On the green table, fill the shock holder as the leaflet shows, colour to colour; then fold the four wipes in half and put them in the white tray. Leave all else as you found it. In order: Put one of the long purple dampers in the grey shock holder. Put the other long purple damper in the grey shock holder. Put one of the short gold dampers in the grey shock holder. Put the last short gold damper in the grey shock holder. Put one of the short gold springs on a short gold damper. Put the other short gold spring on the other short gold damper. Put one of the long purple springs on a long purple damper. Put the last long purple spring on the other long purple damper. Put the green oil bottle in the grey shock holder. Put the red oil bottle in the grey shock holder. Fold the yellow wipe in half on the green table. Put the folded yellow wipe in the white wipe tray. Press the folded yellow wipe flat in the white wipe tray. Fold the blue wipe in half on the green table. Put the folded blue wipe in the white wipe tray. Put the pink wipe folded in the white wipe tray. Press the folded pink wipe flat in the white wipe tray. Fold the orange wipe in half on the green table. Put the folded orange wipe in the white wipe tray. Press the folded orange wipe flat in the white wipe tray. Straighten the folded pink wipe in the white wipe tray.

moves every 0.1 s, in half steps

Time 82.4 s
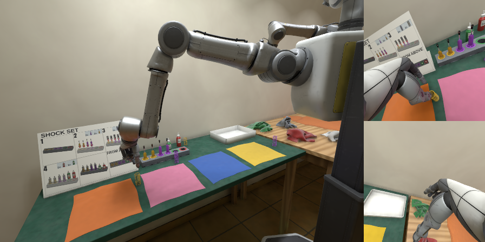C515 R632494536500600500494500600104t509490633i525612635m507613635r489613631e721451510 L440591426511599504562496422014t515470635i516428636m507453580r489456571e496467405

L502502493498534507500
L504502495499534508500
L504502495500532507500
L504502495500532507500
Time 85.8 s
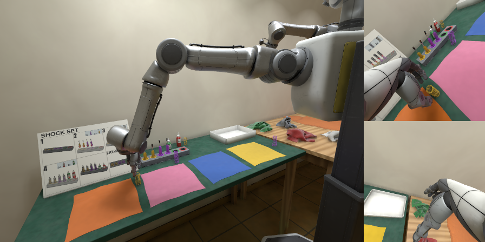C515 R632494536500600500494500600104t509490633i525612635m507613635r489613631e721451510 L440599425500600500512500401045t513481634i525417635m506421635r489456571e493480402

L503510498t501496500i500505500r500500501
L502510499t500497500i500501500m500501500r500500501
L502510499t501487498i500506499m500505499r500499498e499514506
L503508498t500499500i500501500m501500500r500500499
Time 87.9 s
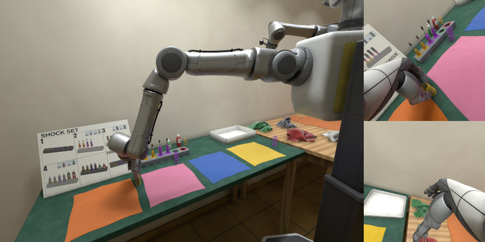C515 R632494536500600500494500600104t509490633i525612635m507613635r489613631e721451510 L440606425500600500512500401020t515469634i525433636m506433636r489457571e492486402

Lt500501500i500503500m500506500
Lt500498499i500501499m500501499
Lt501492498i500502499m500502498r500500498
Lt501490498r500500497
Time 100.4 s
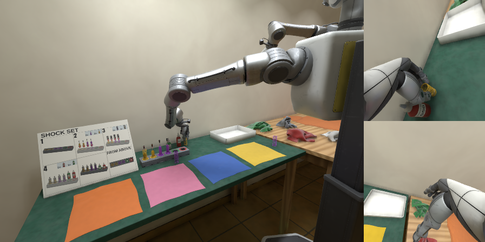C515 R632494536500600500494500600104t509490633i525612635m507613635r489613631e721450510 L500605538500600500466500406019t515470634i525435636m507433635r489457571e498509442

Lt500501500i500505500m500505500
Lt500497499i500501499m500500499
Lt501492498i500502499m500501499r500500498
Lt501489498m500501499r500500497
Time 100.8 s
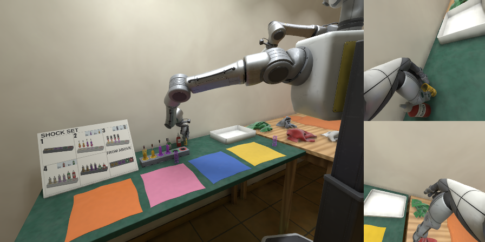C515 R632494536500600500494500600104t509490633i525612635m507613635r489613631e721450510 L500605538500600500466500406018t515469634i526436635m507434635r489457570e498509442

Lt501491498i499503499m500503499r500500497
Lt500492499i499505499m500505499r500500497
Lt500493498i499505498m500505498r500500497
Lt500493498r500500497
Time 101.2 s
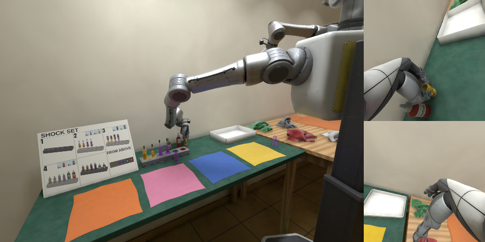C515 R632494536500600500494500600104t509490633i525612635m507613635r489613631e721450510 L500605537500600500466500406017t515468634i526436635m507434635r489457566e498509442

Lt501492498r500500497
hold
Lt501492498i499503499m500503499r500499497
hold
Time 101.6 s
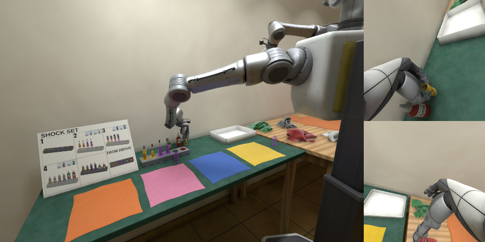C515 R632494536500600500494500600104t509490633i525612635m507613635r489613631e721450510 L500605538500600500466500406017t515469634i526436635m507434635r489456563e498509442

hold
L503486498t501492498r500499498
L503472498
L502454499
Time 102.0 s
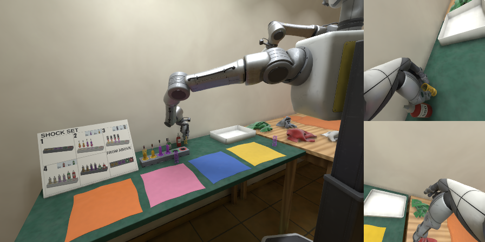C515 R632494536500600500494500600104t509490633i525612635m507613635r489613631e721450510 L500601538500600500466500406017t515468634i526436635m507434635r489455561e497506442

L502442496t501492498r500498499
L503430490
L504420485
L504416475
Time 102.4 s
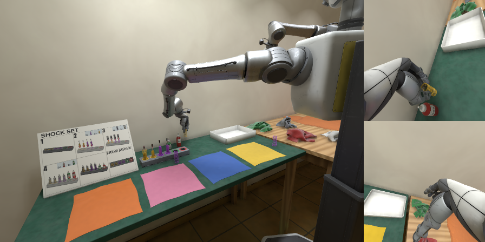C515 R632494536500600500494500600104t509490633i525612635m507613635r489613631e721450510 L500586535499600500466500406017t515468634i526436635m507434635r489453560e495495438

L498418464
L483432450499498498500
L466448440499494498500
L450462438499490498500
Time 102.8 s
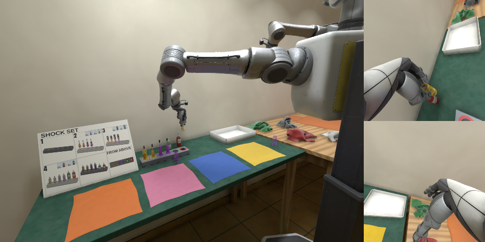C515 R632494536500600500494500600104t509490633i525612635m507613635r489613631e721450510 L495573525500600500469500405017t515468634i526436635m507434635r489453560e493482428

L442474438500488500500
L440480438500488500500
L438484439500488500500
L435486438500488500500
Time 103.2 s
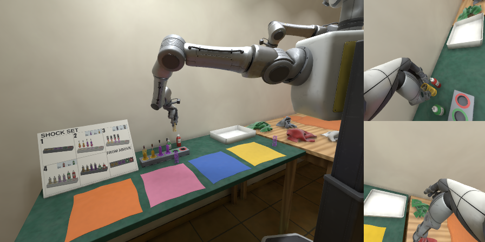C515 R632494536500600500494500600104t509490633i525612635m507613635r489613631e721450510 L481569512500600500478500403017t516468634i526436635m507434635r489453560e493474417

L437490437500486500500
L438494436500486500500
L440498432498486501500
L440500432498486501500
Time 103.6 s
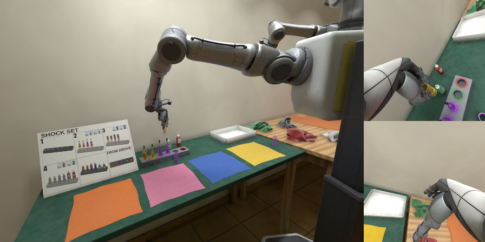C515 R632494536500600500494500600104t509490633i525612635m507613635r489613631e721450510 L467568498500600500488500401017t515468634i526436635m507434635r489453560e495468411

L442502434501486502500
L444504434501486502500
L450506438500488500500
L460508445
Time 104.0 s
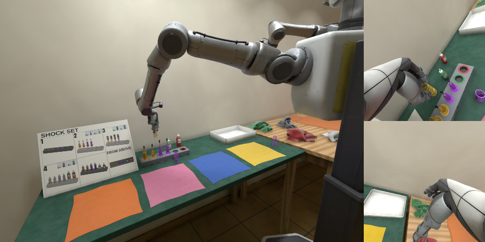C515 R632494536500600500494500600104t509490633i525612635m507613635r489613631e721450510 L454570484501600500497501400017t515468634i526436635m507434635r489453560e496465409

L471512454500498503500t501492498m499504498
L482516466500498503500
L493516478
L499510488
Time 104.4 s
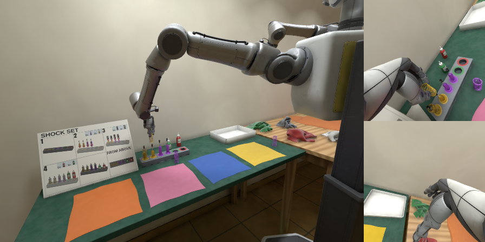C515 R632494536500600500494500600104t509490633i525612635m507613635r489613631e721450510 L450573478500600500498500400017t516468634i525436635m506435635r489453560e495466408

hold
hold
hold
L504502499498500501500
L508510501497500502500
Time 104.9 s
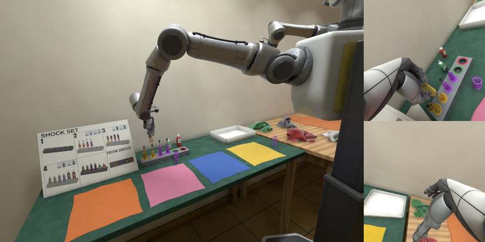C515 R632494536500600500494500600104t509490633i525612635m507613635r489613631e721450510 L450574478500600500498500400017t516468634i525436635m506435635r489453560e495466408

L508516501498500504500t500492498
L507518502t500492498
L506522501500500503500t500492498
L503526498t500492498
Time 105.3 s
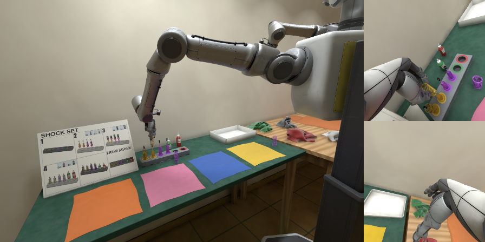C515 R632494536500600500494500600104t509490633i525612635m507613635r489613631e721450510 L451579479498600498498498400017t516468634i525436635m506435635r489453560e495469409

L503526498t500492498
L503524498t500492498
L502520496t500492498
L502518496t500492498
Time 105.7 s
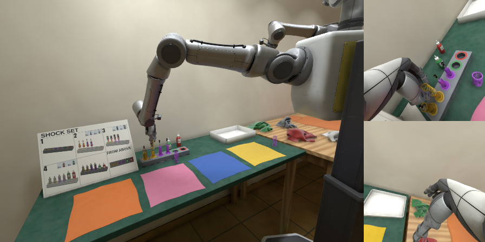C515 R632494536500600500494500600104t509490633i525612635m507613635r489613631e721450510 L451585479497600498498498400017t516468634i525436635m506435635r489453560e494473410

L503516498t500492498
L503514498t500492498
L503514498t500492498
L503516498t500492498
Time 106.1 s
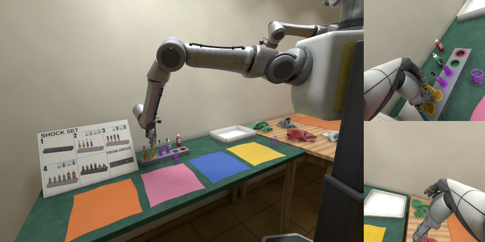C515 R632494536500600500494500600104t509490633i525612635m507613635r489613631e721450510 L451589479497600498498498400017t516468634i525436635m506435635r489453560e493476411

L502516496t499492498
L502516496t499492498
L503516498t499492498
L503514498t499492498
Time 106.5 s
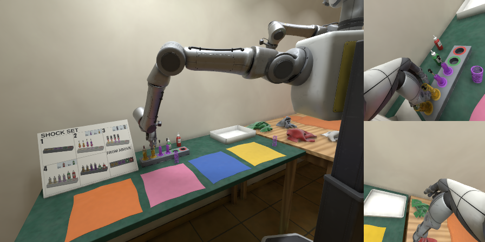C515 R632494536500600500494500600104t509490633i525612635m507613635r489613631e721450510 L451593479497600498498498400017t516468634i525436635m506435635r489453560e492480411

L502510496t499492498
L503508498t499492498
Lt499492498
Lt499492498
